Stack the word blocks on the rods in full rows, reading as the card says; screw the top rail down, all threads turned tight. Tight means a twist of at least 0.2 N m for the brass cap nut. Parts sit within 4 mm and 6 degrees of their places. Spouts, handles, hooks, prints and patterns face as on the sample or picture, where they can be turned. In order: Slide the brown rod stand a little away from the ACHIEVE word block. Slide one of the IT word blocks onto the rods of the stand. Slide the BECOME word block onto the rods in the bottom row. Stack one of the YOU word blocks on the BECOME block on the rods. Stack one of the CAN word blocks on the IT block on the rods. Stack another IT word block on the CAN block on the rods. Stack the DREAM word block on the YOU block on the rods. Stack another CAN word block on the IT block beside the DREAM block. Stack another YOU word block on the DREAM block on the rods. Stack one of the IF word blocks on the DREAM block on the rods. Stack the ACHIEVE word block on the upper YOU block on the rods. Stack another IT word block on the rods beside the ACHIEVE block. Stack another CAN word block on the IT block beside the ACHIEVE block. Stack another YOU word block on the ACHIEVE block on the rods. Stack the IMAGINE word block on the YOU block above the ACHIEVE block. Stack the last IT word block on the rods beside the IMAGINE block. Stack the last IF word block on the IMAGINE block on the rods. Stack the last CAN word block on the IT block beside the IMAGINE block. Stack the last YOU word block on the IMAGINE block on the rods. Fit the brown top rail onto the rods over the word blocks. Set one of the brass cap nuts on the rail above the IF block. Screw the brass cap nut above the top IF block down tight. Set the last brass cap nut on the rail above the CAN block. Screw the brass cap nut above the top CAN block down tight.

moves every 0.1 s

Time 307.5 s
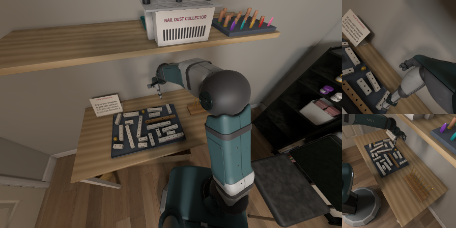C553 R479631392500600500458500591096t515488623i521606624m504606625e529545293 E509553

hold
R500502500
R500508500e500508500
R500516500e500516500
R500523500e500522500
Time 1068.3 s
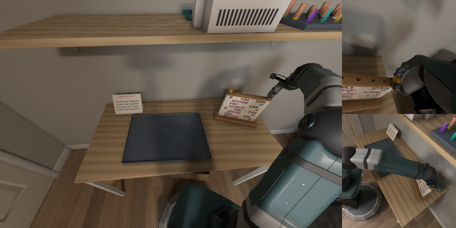C549 R646610377491599509571500571016t513531624i523562625m504563624e582550278 E526549

Rt505512497i498492498m500497499
Rt500499500i501500500m500501500
Rt500497500i501502500m500503500
Rt500496500i501504500m500504500
Rt501494500i499506500m500506501
Rt502495500i499506500m500504501
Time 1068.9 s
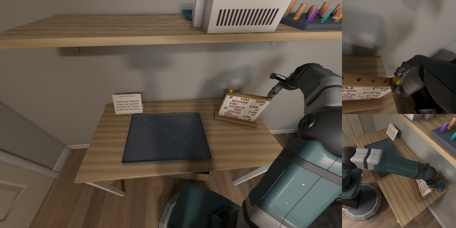C549 R646610377491599509571500571026t513527624i523567625m504568624e582550278 E526549

Rt502497500i498502500m500501501
Rt501500500
hold
hold
R500500501497493495500
R499500501494484490500m500501500
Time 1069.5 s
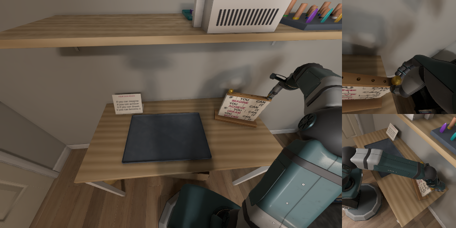C549 R646610377493599507568499573030t515524624i521569625m504569625e582550278 E526549

R498499501493480487500
R497499501493480486500
R497499501493479486500
R497500502492480487500
R498500501493481487500
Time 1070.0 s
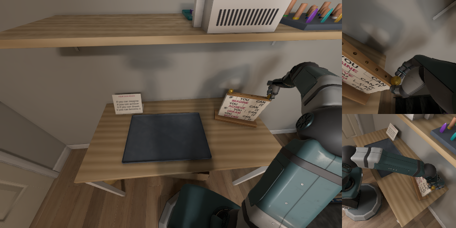C549 R646609378517598496537498593030t515524624i521569625m504570625e580550279 E526549

R498501500494483489500
R499500500496490493500
hold
hold
R500500500500500500500
hold
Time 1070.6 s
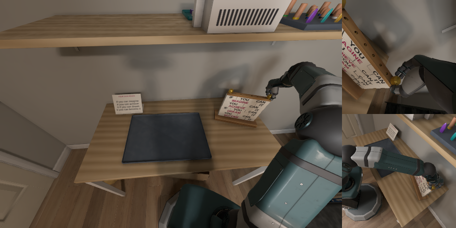C549 R646609378529596493521500598030t515524624i521569625m504570625e580550279 E526549

Rt500505500i500495500m500495500
Rt500511500i500489500m500489500
Rm500489500
Rt501507498i499496498m500500499
Rt502520492i499488494m501499497
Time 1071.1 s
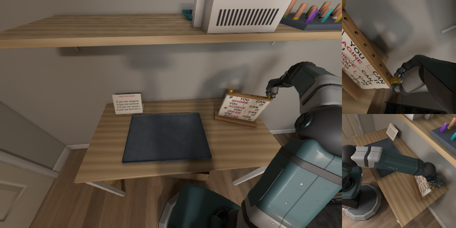C549 R646609378528596493521500598020t515529624i521564625m504563625e580550279 E526549

Rt504532486i498481491m501495496
Ri499480492m501493497
Rt504532486i499478491m500491497
Rt505532486i499477491
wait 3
R501499500501504503500
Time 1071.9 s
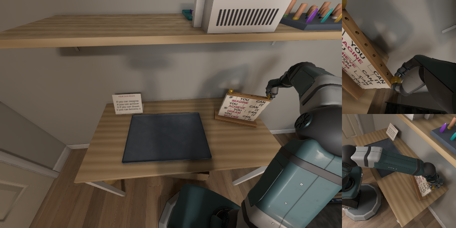C549 R646609378528596493521500598017t514530624i521563625m504562624e580550279 E526549

R502499500502507505500
R502499500502509506500
R503499500502509507500
R503499500502510507500
R503499500503510506500t508533485i499479492
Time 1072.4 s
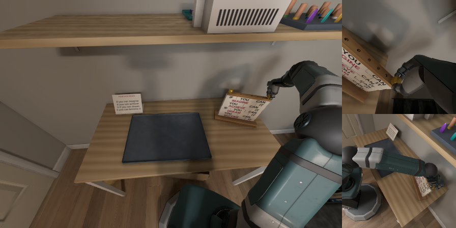C549 R646609378518598493534500594017t512530624i521563625m504562624e581551280 E526549

R502499499503510506500
R502499499503510506500
R503499500503510506500
R503499500503510506500t511533485
R502499499504510506500
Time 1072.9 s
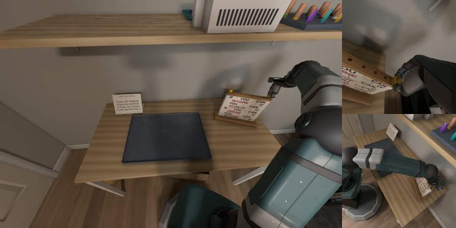C549 R646609378506600497549500587017t510531623i520563625m504561624e582551280 E526549

R502499499504510506500
R502499499504510506500
R503499499504510506500t514533485i500478491
R502499498504510506500
R502499498505510506500
